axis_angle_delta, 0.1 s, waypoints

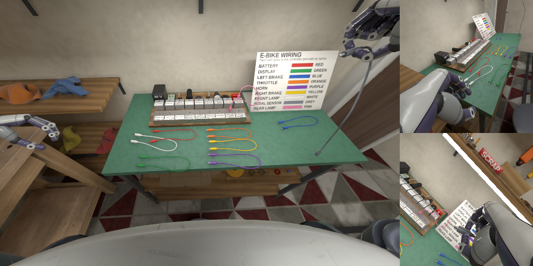R 433 -356 411, 27 0 -96, 94 23 26, 1, tips 18 35 106, 18 57 108, 7 46 62, -10 44 55, -22 43 50. L 391 478 183, -25 -49 -84, -75 64 -15, 24, tips 15 -28 124, 21 -66 125, 4 -66 125, -12 -67 122, -27 -69 109. Base. Camera 126 -4 540, 61 -3 -79, -5 -100 0

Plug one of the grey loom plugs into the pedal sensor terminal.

right position: -0.1 2.7 2.4; rotation: -0.74 -0.33 0.58 6.9; gripper: 0.0; thumb: 0.1 0.6 -0.3; index: 0.1 -0.7 -0.3; middle: 0.0 -0.1 0.1; ring: 0.0 -0.1 0.1; little: 0.0 -0.1 0.1
left position: 0.0 0.0 0.0; rotation: 0.69 -0.19 0.70 0.6; gripper: 2.3; thumb: 0.0 0.0 0.0; index: 0.0 0.0 -0.1; middle: 0.0 0.1 0.0; ring: 0.0 0.0 0.0; little: 0.0 0.0 0.0
base: 0.0 0.0 0.0
